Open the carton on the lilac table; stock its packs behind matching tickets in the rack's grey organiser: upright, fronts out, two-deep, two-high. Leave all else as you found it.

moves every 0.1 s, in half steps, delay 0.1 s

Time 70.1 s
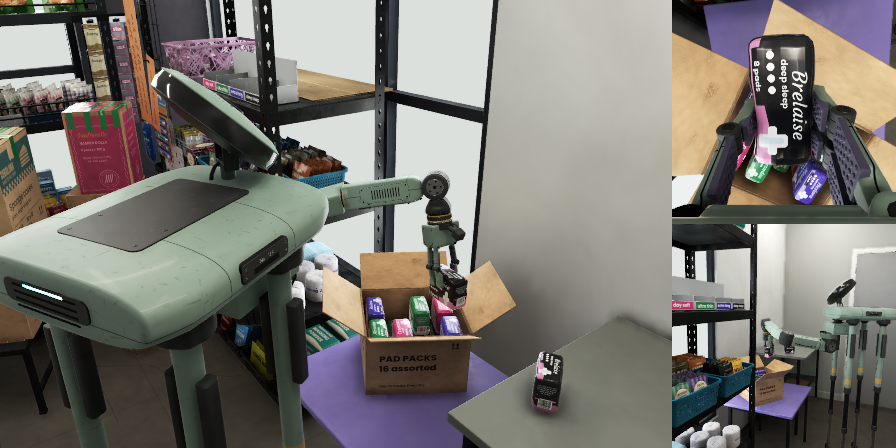C523 R570677569512597480414500449045e475637594

R523482446498462499500e522490493
R524482449500462500500
R524482449500462500500
R522480448498462499500
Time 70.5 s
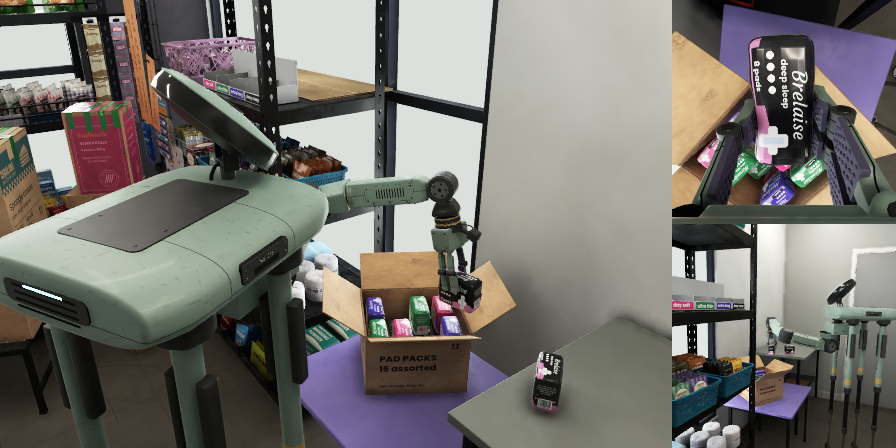C523 R575673558518597484431500427045e479633592

R523482446498462499500
R524482449500462500500
R524482447500462500500
R522482448500462500500e538480479
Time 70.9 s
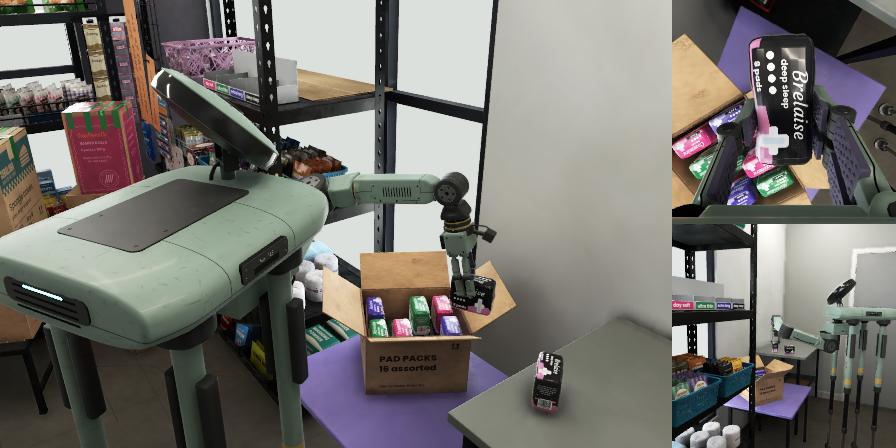C523 R580669547522597489455500411045e485625588

R523482446498462499500e547504483
R523482446498462499500e550504481
R524482449500462500500e549492473
R524480449500462500500e553496471
